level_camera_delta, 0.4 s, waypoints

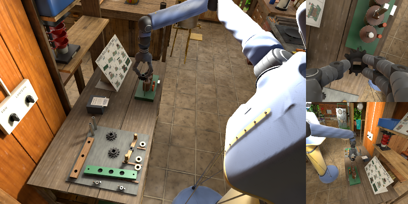R -8 868 1083, 1 100 -3, 100 0 8, 24, tips 0 -25 176, 15 20 178, -15 22 178. Base. Camera 1116, 5 73 69, 100 -7 0

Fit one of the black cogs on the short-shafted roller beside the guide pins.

R532506561501498499485t500525490i500480492m500479492 B500500500
